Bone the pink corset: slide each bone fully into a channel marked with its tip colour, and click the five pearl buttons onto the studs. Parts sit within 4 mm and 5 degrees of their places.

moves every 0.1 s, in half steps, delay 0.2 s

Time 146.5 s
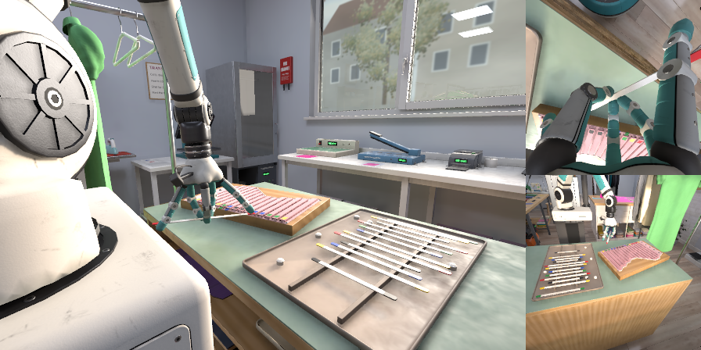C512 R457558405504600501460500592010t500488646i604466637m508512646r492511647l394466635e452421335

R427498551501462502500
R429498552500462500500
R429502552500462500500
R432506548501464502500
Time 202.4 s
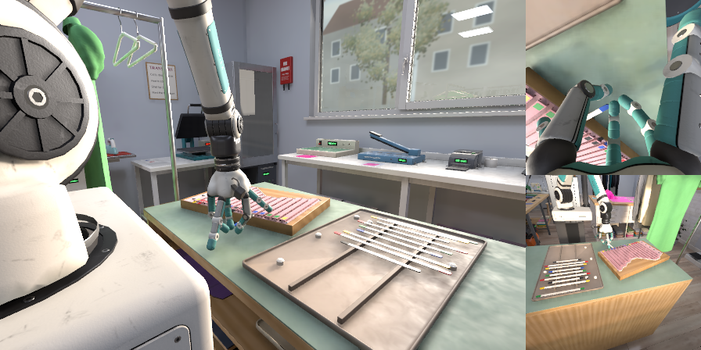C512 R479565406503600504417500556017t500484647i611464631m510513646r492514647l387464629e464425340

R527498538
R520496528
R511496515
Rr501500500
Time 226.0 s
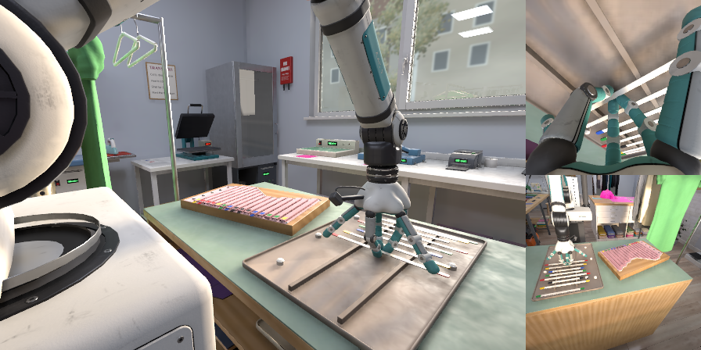C512 R559569378504600496576500565009t500487647i611464630m507510647r493510647l392465633e501437331

hold
R499486498
R499462498
R483446504500494500500i499501501m499498499r501498499l498499498
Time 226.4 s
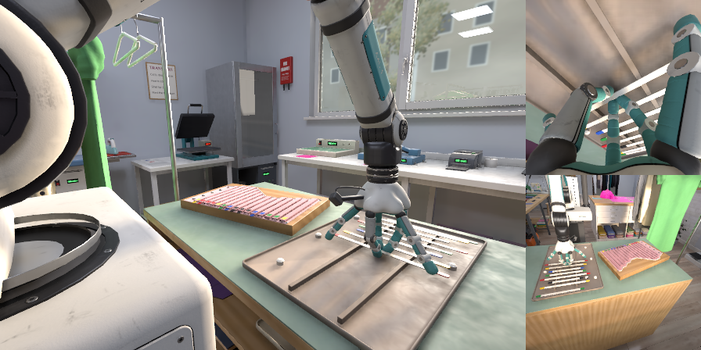C512 R559568378504600496576500565010t500487647i607465634m507510647r493510647l394466635e500436331

R457444514500484500500
R432458524500472500500
R416480528499466502500
R410494530499464502500
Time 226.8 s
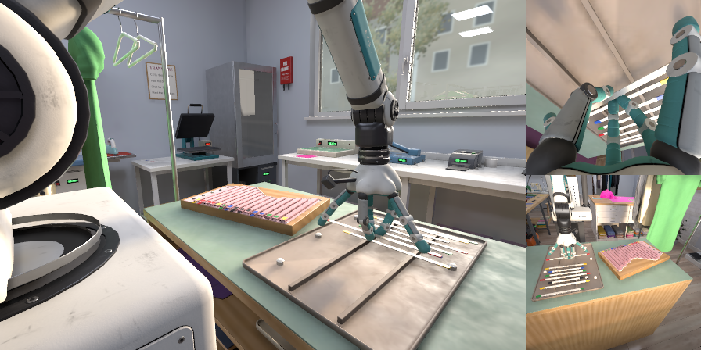C512 R551558381504600497569500573010t500487647i606466635m508510647r493510647l395466636e493429329

R407498532501462502500
R408498530502462501500
R408498530500462500500
R408498530499462502500
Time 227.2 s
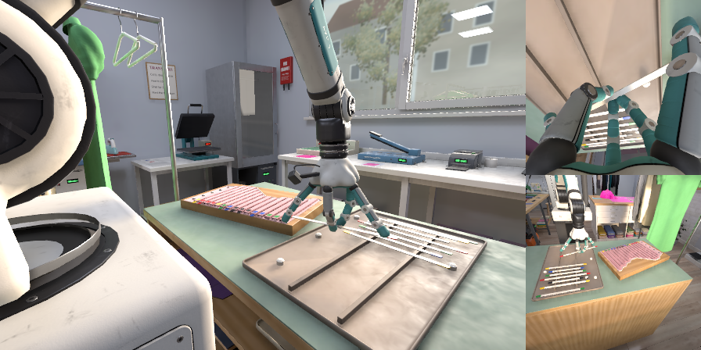C512 R531558388505600498546500589010t500487647i606466635m508510647r493510647l395466636e483425330

R409498532501462502500
R409498532501462502500
R408498530499462502500
R408498530499462502500
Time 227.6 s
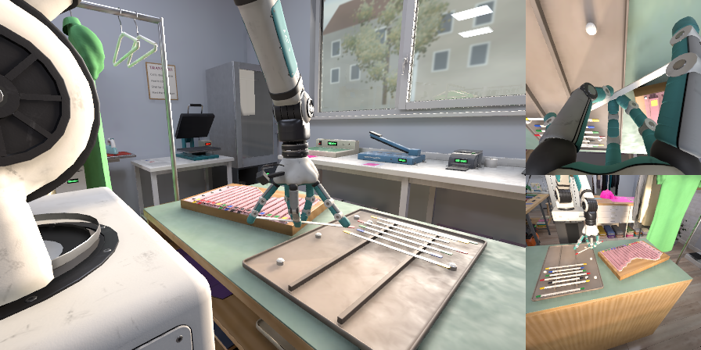C512 R512558395505600499519500598010t500487647i606466635m508510647r493510647l395466636e475423332

R410498530501464502500
R409498532501464502500
R407498532502462501500
R407498532502462501500
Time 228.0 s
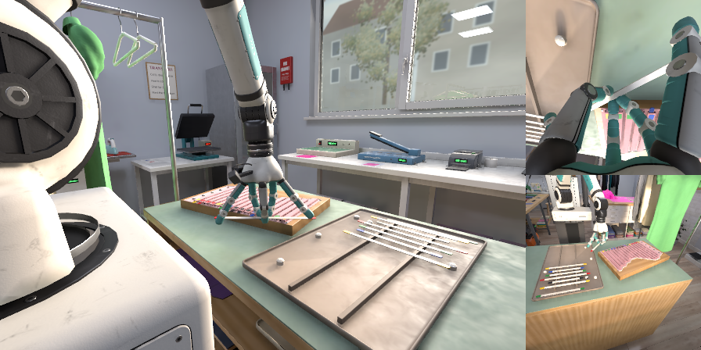C512 R492558403504600500492500600010t500487647i606466635m508510647r493510647l395466636e467422334

R408498530499462502500
R410498530499462502500
R410498530499462502500
R407498532501462502500
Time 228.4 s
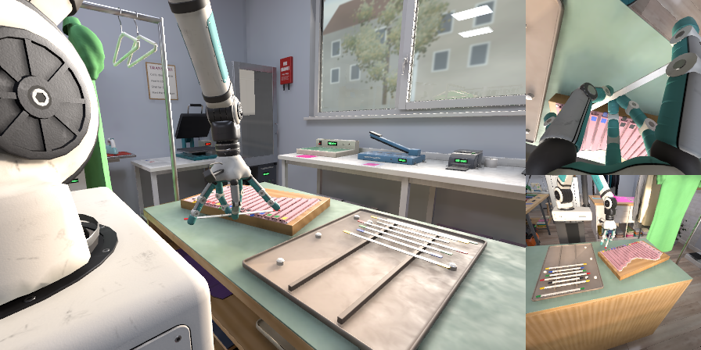C512 R472558410504600501464501593010t500487647i606466635m508510647r493510647l395466636e459423337

R408498530501462502500
R410498530500462500500
R410498530500462500500
R410500530501464502500
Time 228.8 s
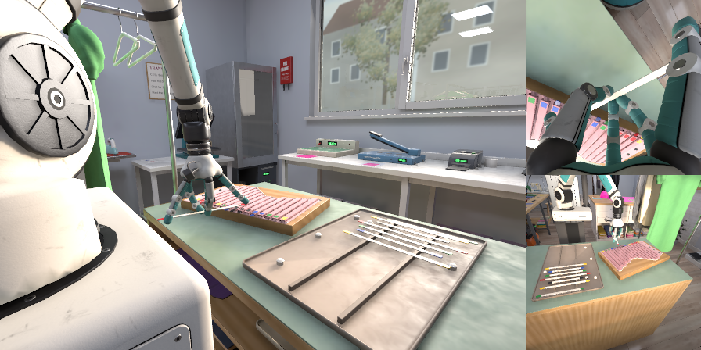C512 R453558417503600502439501580010t500487647i606466635m508510647r493510647l395466636e451425341

R414504529501466502500
R428510525499470502500
R448510517499476502500
R469508508502486501500
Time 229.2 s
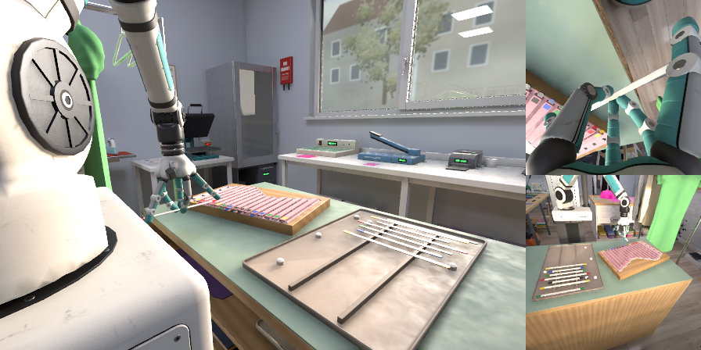C512 R434559423502600502421500562010t500487647i606466635m508510647r493510647l395466636e444429345

R485504502502494501500
R494500500m500498499r500497499
R498498499
hold
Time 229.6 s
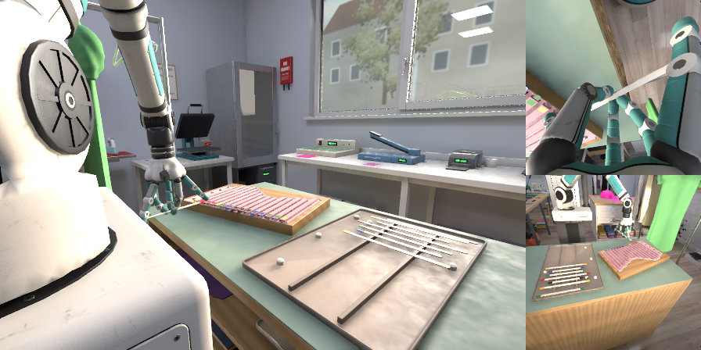C512 R430560425502600503417500556010t500487647i606466635m508510647r492510647l395466636e442431347

hold
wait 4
R502504501500496500500
R504510501500494500500
R504514501
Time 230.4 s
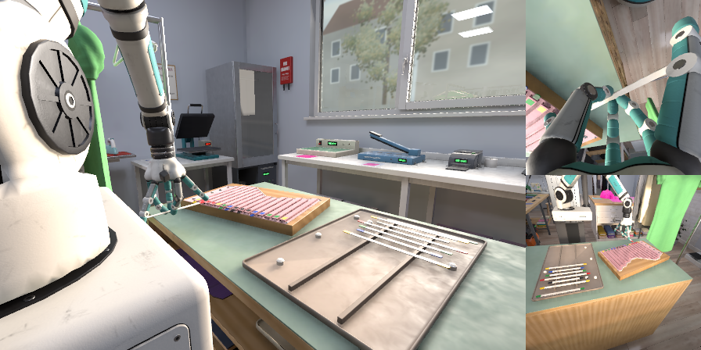C512 R430560425502600503417500556010t500487647i606466635m508510647r492510647l395466636e442431347

R502516499
R501516498
R499512498
hold
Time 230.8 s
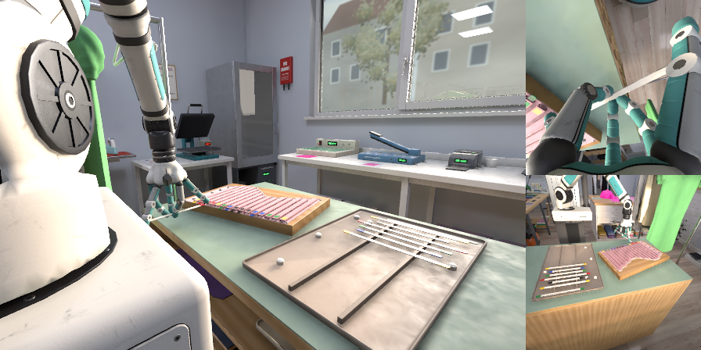C512 R431564426502600503416500554010t500487647i606466635m508510647r492510647l395466636e442433349

hold
hold
Rr502498499
hold
hold
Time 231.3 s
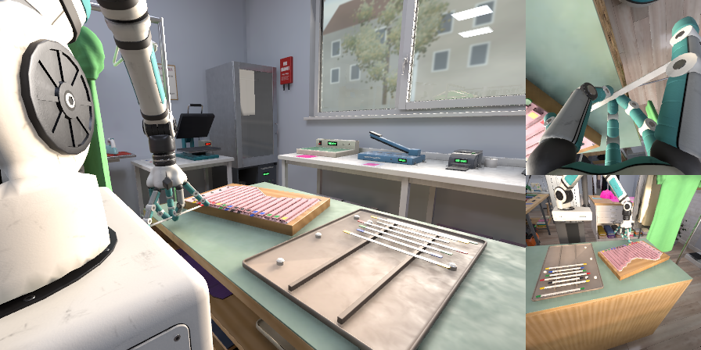C512 R430565426502600503416500554010t500487647i606466635m508510647r492510647l395466636e442433350

R501498498
R502498501
R507496506
R512496511
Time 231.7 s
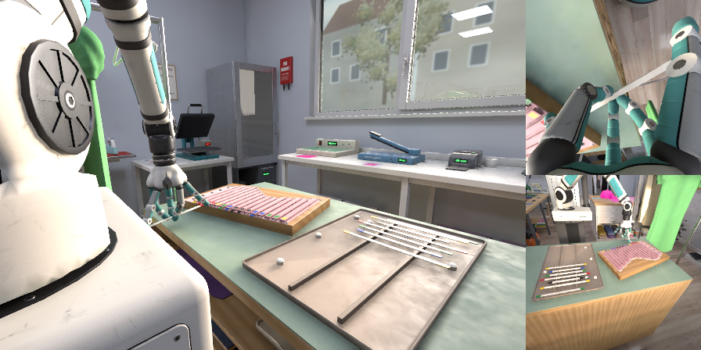C512 R430565426502600503416500554010t500487647i606466635m508510647r493510647l395466636e442433350

R516496519
R522496528502500499500
R527494538
R532494545502500499500
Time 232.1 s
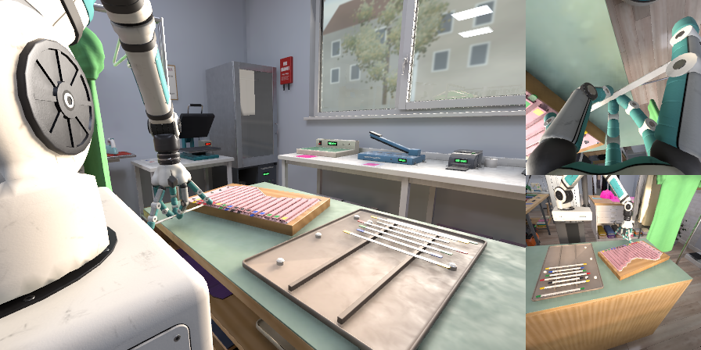C512 R434565430502600503416500554010t500487647i606466635m508510647r493510647l395466636e443435352

R536498551
R538498553
R532498543
R523498531
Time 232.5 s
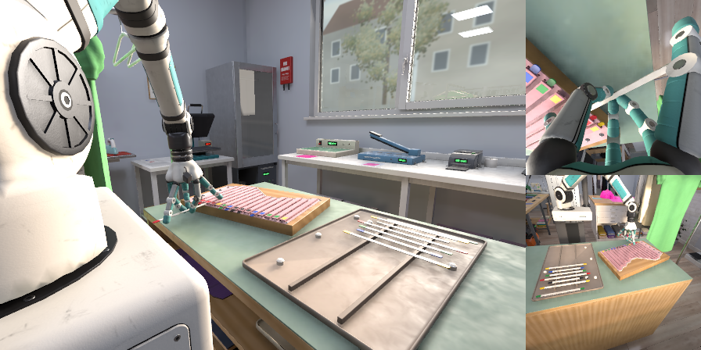C512 R441565441503600504416500554010t500487647i606466635m508510647r493510647l395466636e446441357

R514498516
R506496508
R502496501
hold
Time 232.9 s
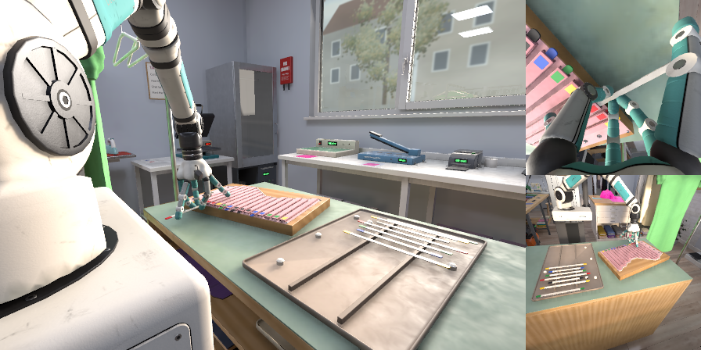C512 R445564447503600504416500554010t500487647i606466635m508510647r493510647l395466636e448444360

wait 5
Rt500502499m499499500r500499499l498499498
Rt500501500m500499500r500499500l499500500
Rt500499500m500501500r500501500
Rt500499500m501501500r500501500
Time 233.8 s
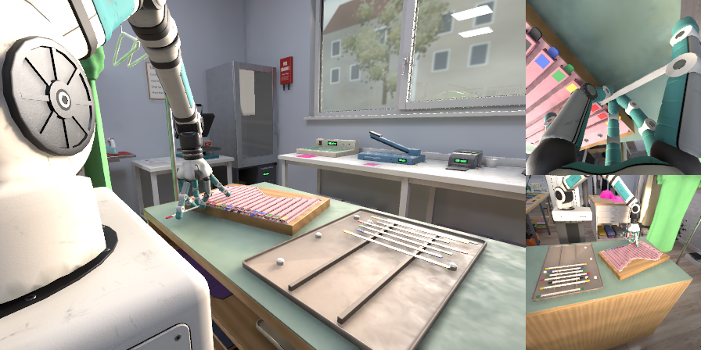C512 R445564447503600504416500554010t500487647i606466635m508511647r492510647l396466637e448444360

Rt500499500r499501500l500499500
Rt500498500m501501500r499501500l502500502
Rt500497500m502502500r498502500l502500501
Rt500498499i503499498m501501499r498502499l497499497
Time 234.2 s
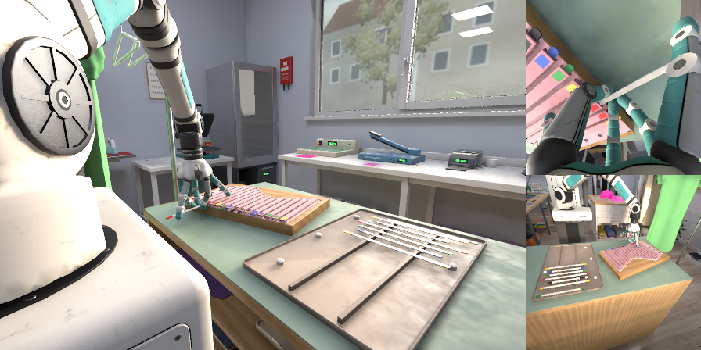C512 R445564447503600504416500554013t500485647i606466635m509512647r492511647l395466636e448444360

Ri505498496l493498494
hold
R496492491m500501500
R487482478l499500499
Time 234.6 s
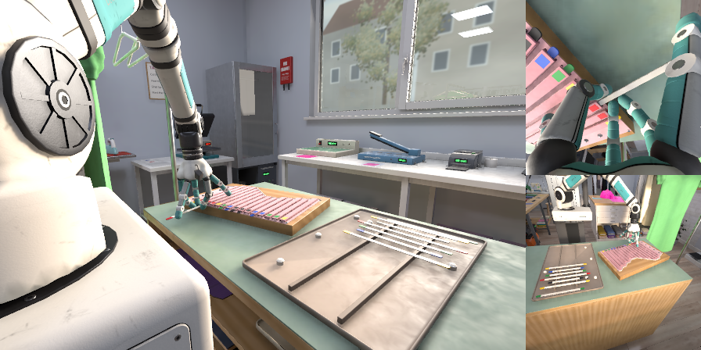C512 R445564447503600504416500554017t500483646i610464632m510513646r491513646l391464632e448444360

R476478459i501500499l499500499
R466484440500502500500i502499498l498500498
R461494426l498499498
R458498421500502500500l498499498
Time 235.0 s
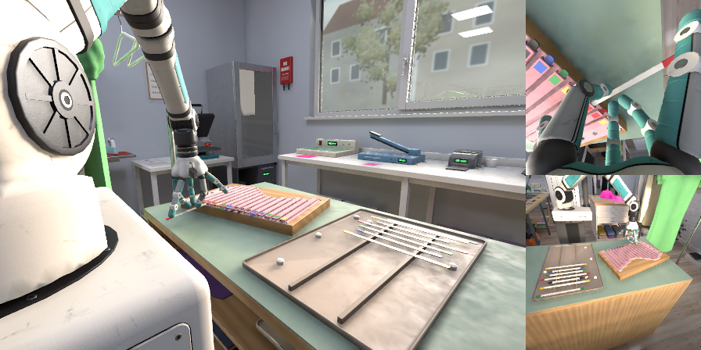C512 R440562439503600504416500555017t500483646i611464631m510513646r490513647l389464631e446437354

R458500421
R458500421500502500500
R463500426
R469498438
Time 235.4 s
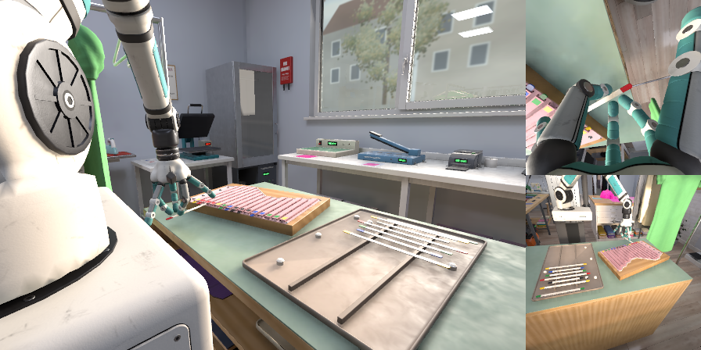C512 R431562423503600505417500556017t500483646i612463630m510513646r490513647l388463629e442429346

R478506457
R489518479
R505522503
R522512528
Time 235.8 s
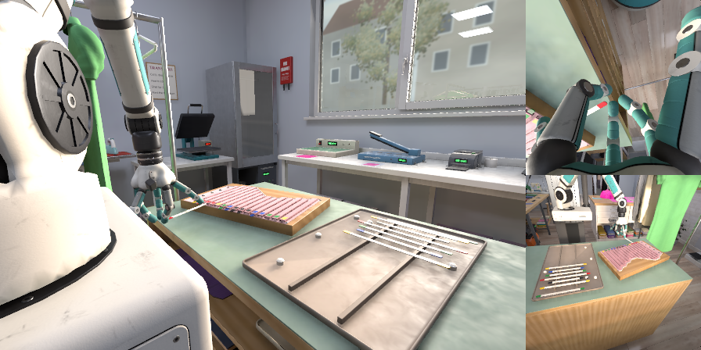C512 R426564413503600505417500556017t500483646i612463630m510513646r490513647l388463629e440427342

R536500551
R548496568500502500500
R556496579
R557496581r500499500
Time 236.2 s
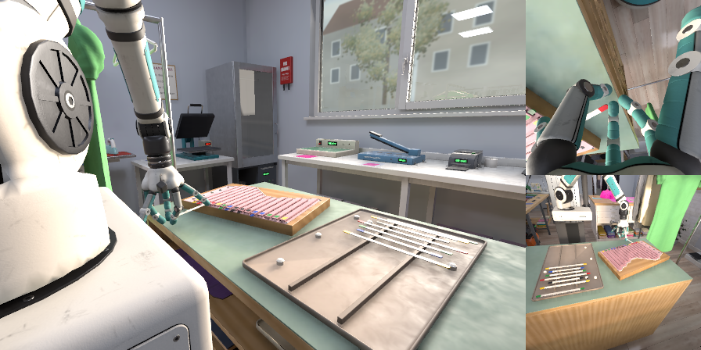C512 R433565423503600504417500556017t500483646i612463630m510513646r490514647l388463629e443431348

R555496574
R547496564
R535496548
R523498531
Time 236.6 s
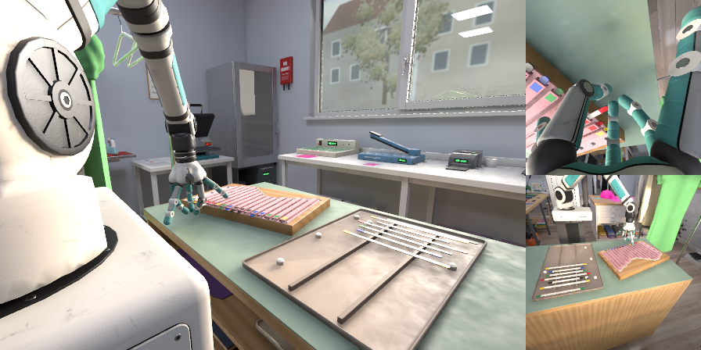C512 R445565440503600504418500557017t500483646i612463630m510513646r490513647l388463629e448440356

R512498516
hold
hold
R501498498r497501501
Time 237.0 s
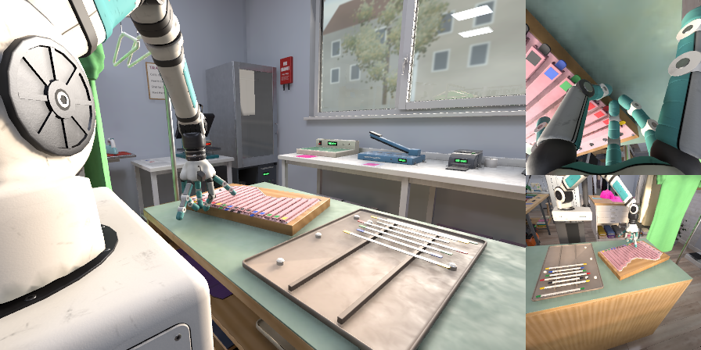C512 R448565444503600504418500557016t500483646i612463630m510513646r493513646l388463629e449442359

Rr496501501
R497486495
R493466488r495501501
R507456481500506500500
R538456475500518500500r501500500
R566470470500528500500
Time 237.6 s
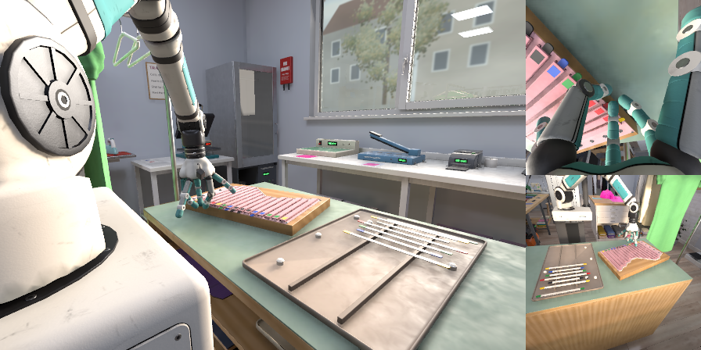C512 R447561443503600504418500557018t500483646i612463630m510513646r489513647l388463629e449439356

R581484467500534500500
R587494467500536500500
R590498465500538500500
R590498463500538500500
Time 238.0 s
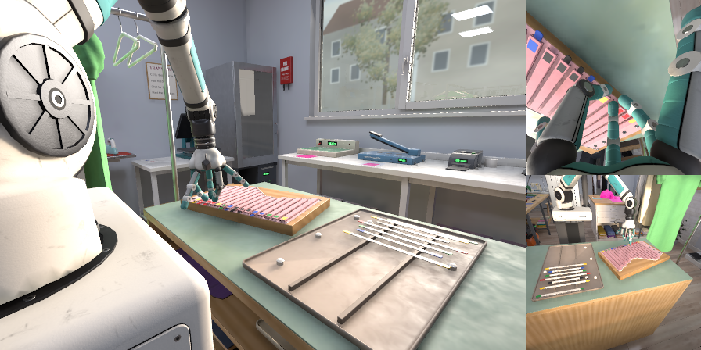C512 R461556437504600504432500573017t500483646i612463630m510513646r490513647l388463629e456434351

R588498465500538500500
R588496465498538499500
R588498465499538498500
R590498465501538498500
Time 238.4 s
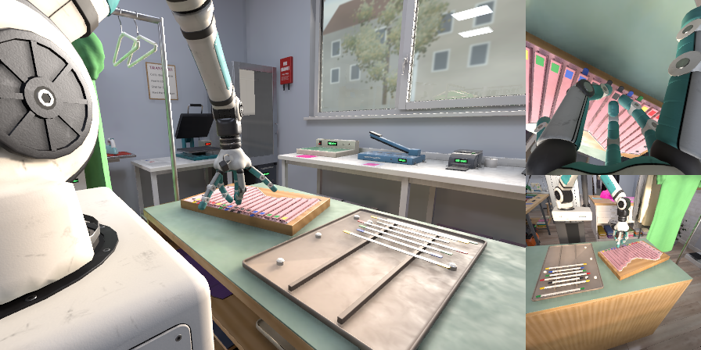C512 R480556430504600503455499589017t500483646i612463630m510513646r490513646l388463629e464432348

R588498465500538500500
R588498465500538500500
R590498465500538500500
R590498465501536498500
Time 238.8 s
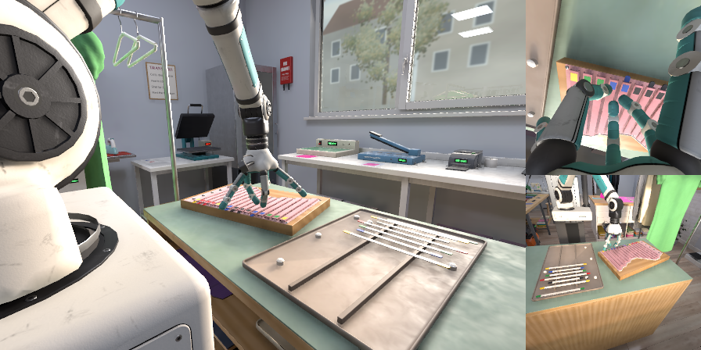C512 R499556423504600501481500598017t500483646i612463630m510513646r490513646l388463629e472431345

R588498465501536498500
R588498463500538500500
R588496463500538500500
R590496465498538499500
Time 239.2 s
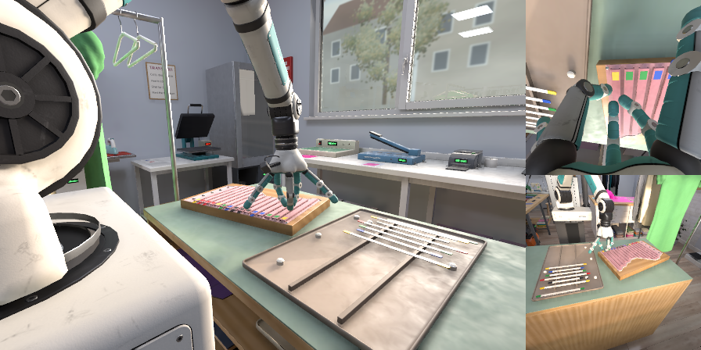C512 R519556416505600500509500600017t500483646i612463630m510513646r490513646l388463629e480432343

R589498467499538498500
R590498465501538498500
R588498465501538498500
R588498465500538500500
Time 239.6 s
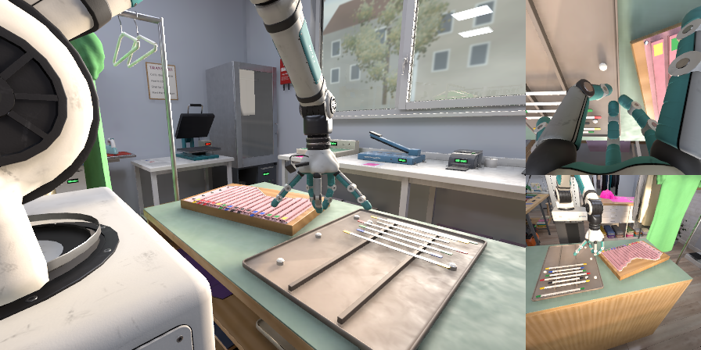C512 R538556409505600498537500593017t500483646i612463630m510513646r490513646l388463629e489435341

R588498465500538500500
R588496465501536498500
R583498466501534498500
R570498471500530500500
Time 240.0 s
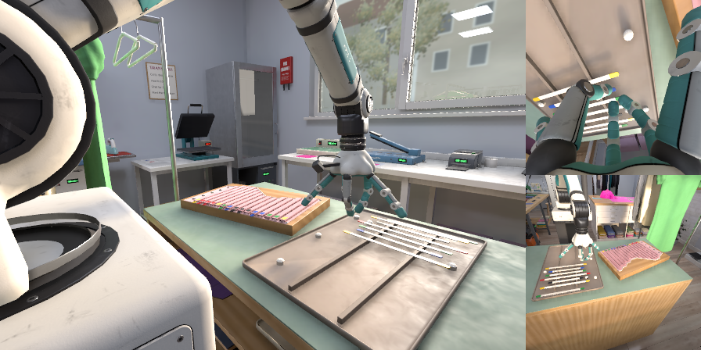C512 R557556402504600497561500579017t500483646i612463630m510513646r490513646l388463629e498440339

R549498480500524500500
R528498487501514498500
R515498491
R507498496
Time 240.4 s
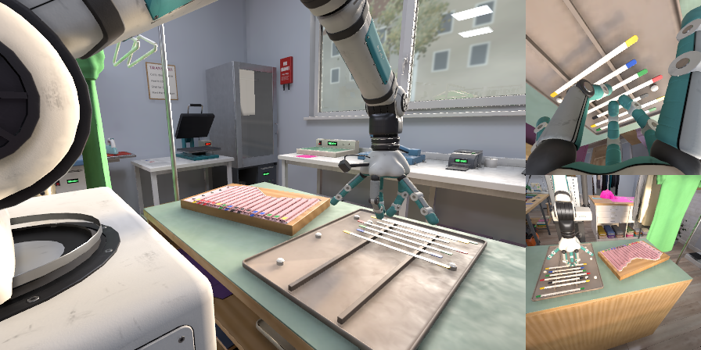C512 R570556397503600496576500565017t500483646i612463630m510513646r490513646l388463629e503444338

R502498499500500500500
hold
hold
hold
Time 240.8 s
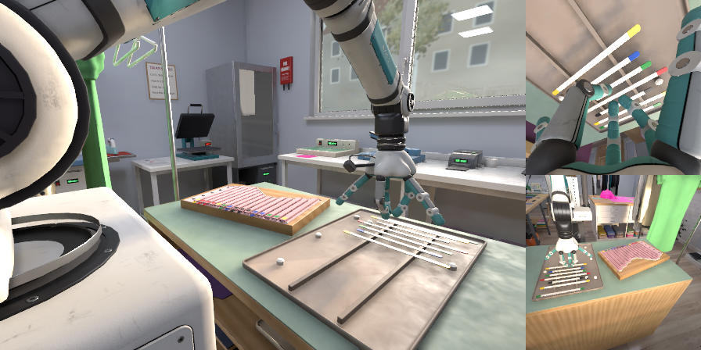C512 R572556397503600496576500564017t500483646i612463630m510513646r490513646l388463629e504444338

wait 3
R491508479
R484522459
R476534440
R472540433
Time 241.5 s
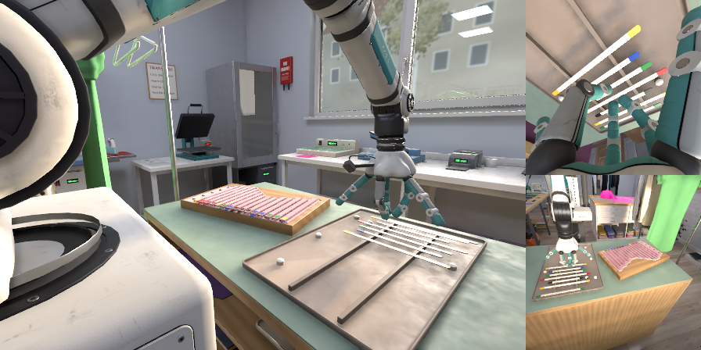C512 R570557395503600496576500564017t500483646i612463630m510513646r490513646l388463629e503443336

R479542447
R489538470
R495530488
R497516495
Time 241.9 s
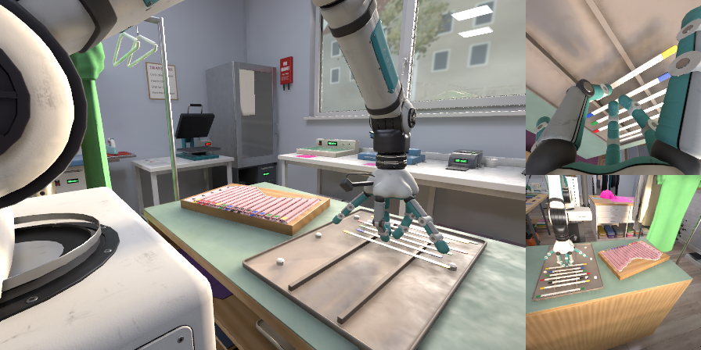C512 R566566383504600496576500564017t500483646i612463630m510513646r490513646l388463629e503440333

R499504498
hold
hold
Rt500501500m499499500r501499500
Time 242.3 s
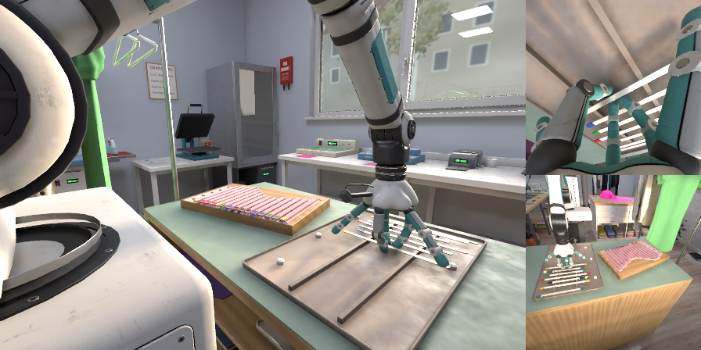C512 R565569383503600496576500564017t500483646i612463630m510513646r490513646l388463629e504441334

Rt500505500m497496500r503496500
hold
Rt500505500m497496500r503496500
Rt500499500
Rt500502498i499501501m499498498r501498498l501501502
Ri497501503l503501503
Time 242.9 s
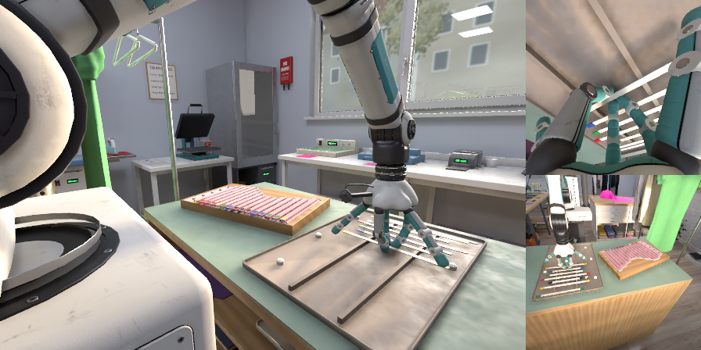C512 R565569383503600496576500564010t500487647i612463630m507510647r493510648l388463629e504441334

Rt500505499i496502504m499498499r501498499l505502504
Rt500504499i496501504l505501504
Ri499500501l504501503
R499494498
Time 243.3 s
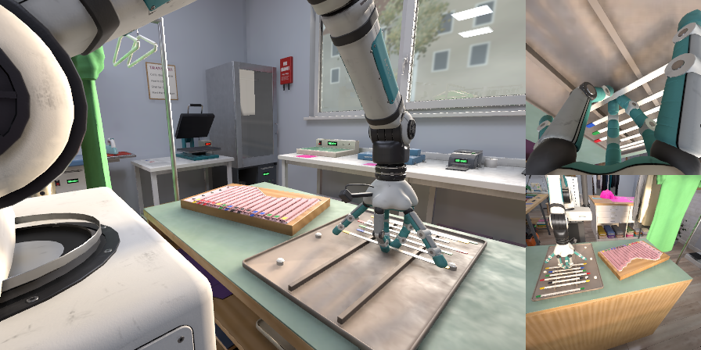C512 R565569383503600496576500564010t500487647i609465633m508510647r493510647l392465633e504441334

R499474498
R494452500500498500500
R471444507500488500500
R447450513500476500500
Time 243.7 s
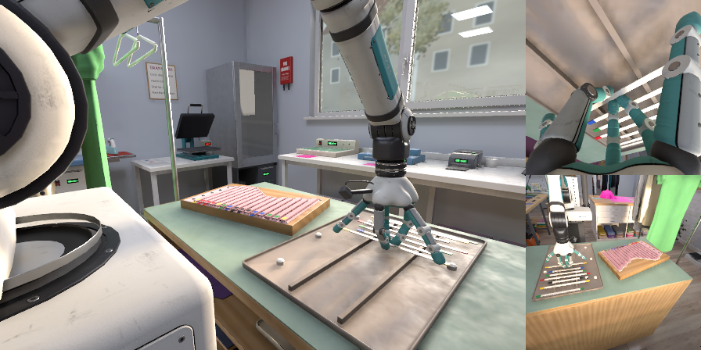C512 R565564383503600496576500565010t500487647i609464633m508510647r493510647l394465635e502438332

R427468520500468500500
R415486524500464500500
R411498524499462502500
R411498524499462502500m498497498r502497498
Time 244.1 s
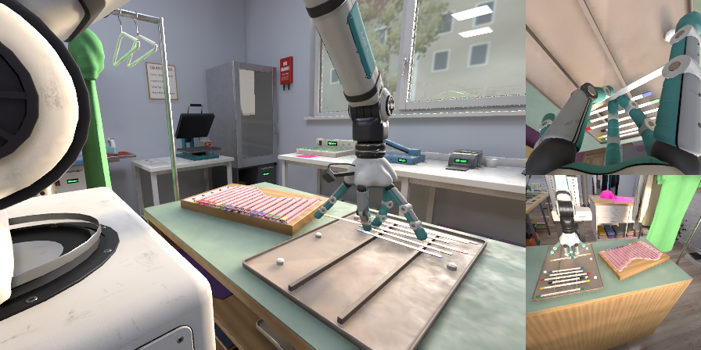C512 R551558387505600497560500580010t500487647i609464633m508510647r493510647l394465635e493431331

R411498524501464502500
R411498524502464501500
R412498523499462502500
R412498523499462502500
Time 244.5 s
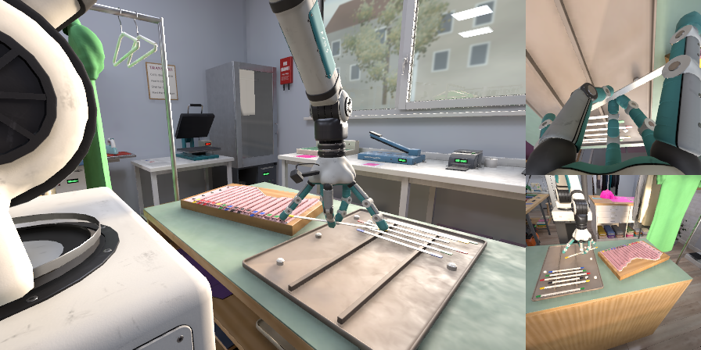C512 R532558393505600498536500593009t500487647i609464633m507510647r493510647l394465635e484427333

R412500523501462502500
R411498524502462501500
R411496524500462500500
R411498524499462502500
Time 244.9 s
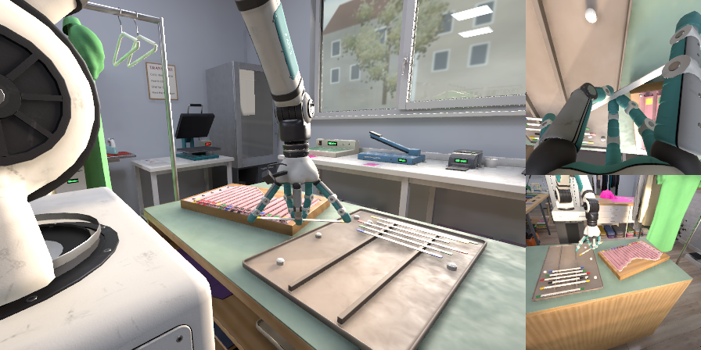C512 R513558399505600500509500600009t500487647i609464633m507510647r493510647l394465635e476424334

R413498525501462502500
R413498523501462502500
R412498523499464502500
R411498524499464502500
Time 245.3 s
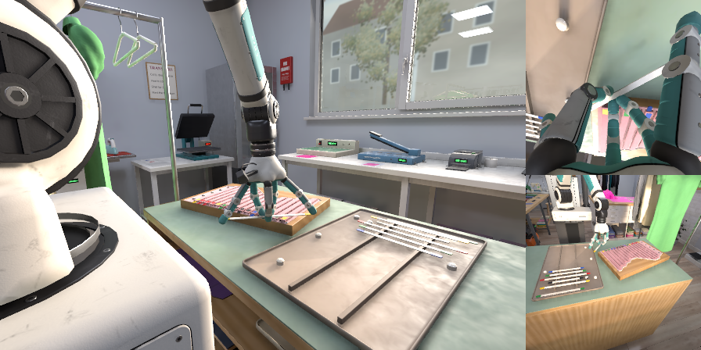C512 R494558404504600501480500598009t500487647i609464633m507510647r493510647l394465635e468423335

R411498526499462502500
R411498524502462501500
R412498523502462501500
R412498523499462502500
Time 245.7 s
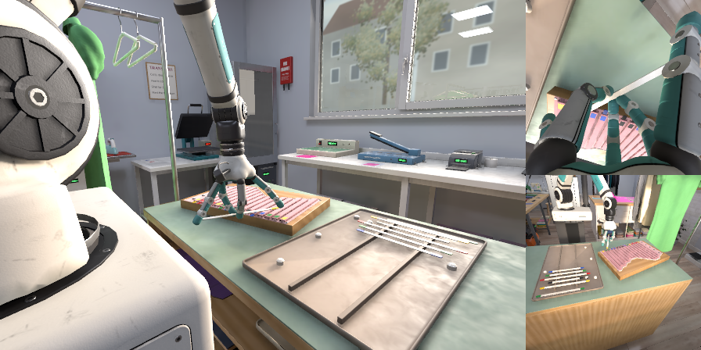C512 R475558410504600502454500589009t500487647i609464633m507510647r493510647l394465635e460423338

R413498525499462502500
R413498525499462502500
R415504524499464502500
R420510521501466502500
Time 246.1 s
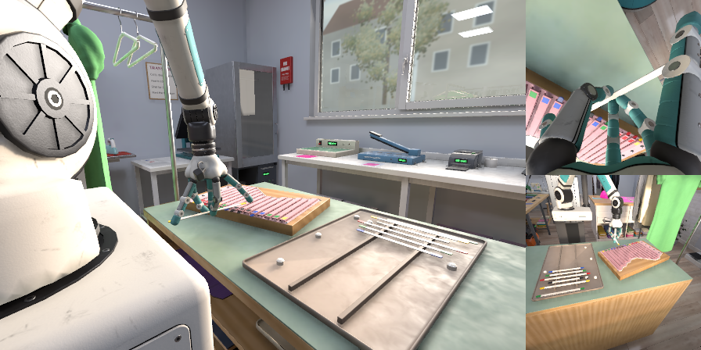C512 R456558416503600502431501573009t500487647i609464633m507510647r493510647l394465635e453425340

R440510515502474501500
R461508508502482501500
R479506503499490502500
R491502502
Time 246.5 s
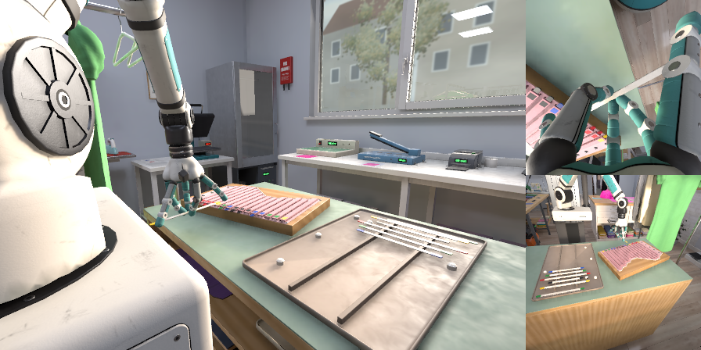C512 R443560420502600503418500558009t500487647i609464633m507510647r493510647l394465635e447427344

hold
R499498498
hold
hold
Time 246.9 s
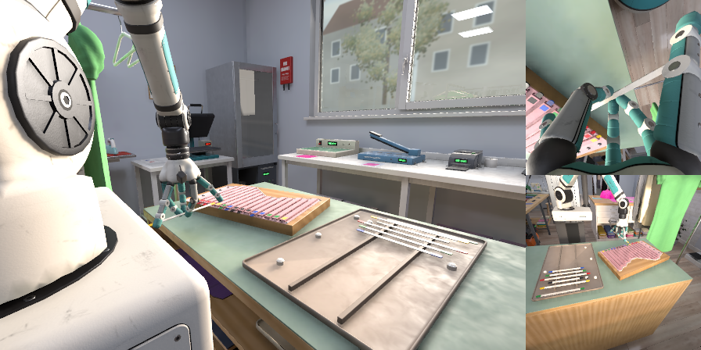C512 R441561420502600502417500556009t500487647i609464633m507510647r493510647l394465635e447428344

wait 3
R502504501
R503510503t500504498m499498499r501498499
R503514503
R502516501
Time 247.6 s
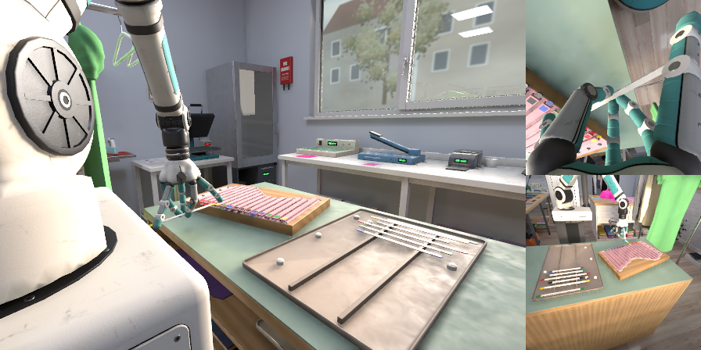C512 R442562421501600502417500556009t500487647i609464633m507510647r493510647l394465635e447429345

R501514496
R499510496
R499504496
hold
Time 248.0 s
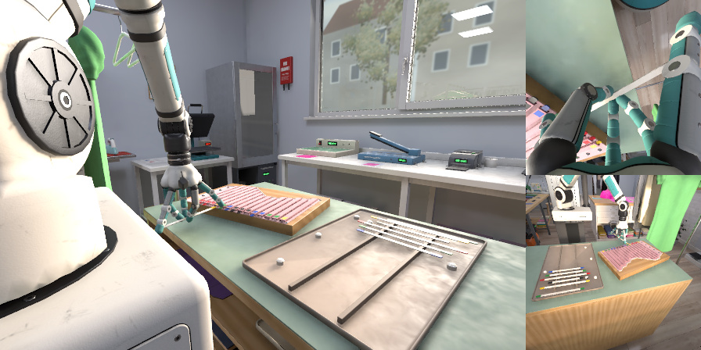C512 R442565421501600502417500556009t500487647i609464633m507510647r493510647l394465635e447430347

R501498498
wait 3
R501498498
R502498501
R505496505
R509496513
